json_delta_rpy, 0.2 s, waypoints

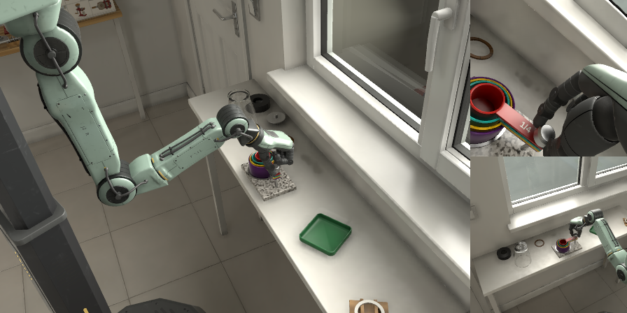R 527 -161 99, 0 0 -100, 97 -26 0, 1, tips 5 41 149, 35 68 150, 9 53 84, -13 50 75. Base. Camera -228 -990 1064, 46 62 -63, 74 -66 -11

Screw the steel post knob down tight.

{"arm": {"position": {"x": 0.1, "y": 0.1, "z": 0.5}, "rotation": {"roll": -0.1, "pitch": 0.1, "yaw": -0.1}, "grip": 0.00, "thumb": {"thumb_x": 6.6, "thumb_y": 5.6, "thumb_z": -0.7}, "index": {"index_x": -1.9, "index_y": -6.2, "index_z": -1.7}, "middle": {"middle_x": 0.0, "middle_y": 0.0, "middle_z": -0.4}, "ring": {"ring_x": 0.0, "ring_y": 1.0, "ring_z": -1.6}}}
